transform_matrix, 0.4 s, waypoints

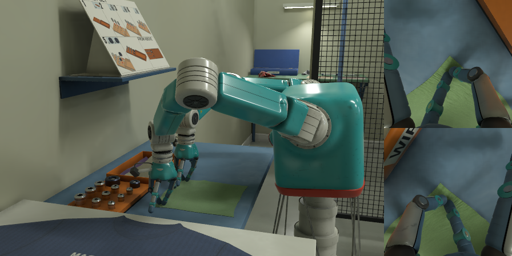R 440 85 15, 1 0 -100, -100 -3 -1, 0, tips 0 -12 123, 96 0 109, 0 0 125, -96 0 109. L 436 298 15, 0 0 -100, 100 3 0, 0, tips 0 12 123, 97 0 108, 0 1 125, -96 0 109. Base. Camera -11 1328 488, 32 -92 -22, -95 -32 -1
right matrix: 0.033 -0.999 0.005 0.440 -0.999 -0.033 -0.001 0.085 0.001 -0.005 -1.000 0.015; gripper: 0.000; thumb: 0.000 -0.012 0.123; index: 0.096 0.000 0.109; middle: 0.000 0.000 0.125; ring: -0.096 0.000 0.109
left matrix: -0.033 0.999 -0.001 0.436 0.999 0.033 -0.005 0.298 -0.005 -0.001 -1.000 0.015; gripper: 0.000; thumb: 0.000 0.012 0.123; index: 0.097 0.000 0.108; middle: 0.000 0.001 0.125; ring: -0.096 0.000 0.109
base: 0.000 0.000 0.000

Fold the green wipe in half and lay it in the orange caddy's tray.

right matrix: 0.032 -0.999 0.004 0.440 -0.999 -0.032 -0.002 0.085 0.002 -0.004 -1.000 0.012; thumb: 0.000 0.004 0.115; index: 0.091 0.000 0.113; middle: 0.000 -0.020 0.110; ring: -0.089 0.000 0.114
left matrix: -0.034 0.999 -0.001 0.438 0.999 0.034 -0.006 0.299 -0.006 -0.002 -1.000 0.011; thumb: 0.000 -0.004 0.115; index: 0.088 0.000 0.115; middle: 0.000 0.018 0.109; ring: -0.088 0.000 0.115
base: 0.000 0.000 0.001
